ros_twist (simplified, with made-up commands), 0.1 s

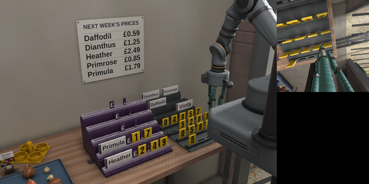R 405 -154 100, 0 1 -100, 50 -86 -1, 30. Base. Camera -351 717 623, 80 -48 -36, -52 -86 -2

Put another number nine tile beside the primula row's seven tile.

twist: {linear: {x: -0.009, y: -0.078, z: -0.055}, angular: {x: -0.04, y: -0.03, z: 0.00}}
gripper: {position: 0.030}
cmd_vel: {linear: {x: 0.000, y: 0.000}, angular: {z: 0.00}}
